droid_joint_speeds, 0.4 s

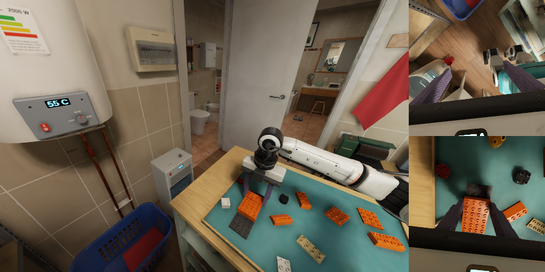R joints 52 62 -49 110 -104 102 98, 420 -333 39, 0 0 -100, -85 -53 0, 62. L joints 12 121 34 125 -37 103 -132, 232 292 324, 0 0 -100, 0 -100 0, 128. Torso joints 364. Base. Head -20 29. Camera 156 -31 500, 83 -29 -48, -34 -94 0

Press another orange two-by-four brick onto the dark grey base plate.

[-0.07, -0.01, -0.03, -0.03, -0.06, -0.08, -0.03, 0.61, -0.02, 0.02, 0.01, -0.01, 0.00, -0.01, -0.01, 0.00, -0.001, 0.000, 0.000, 0.000, 0.00, 0.00]
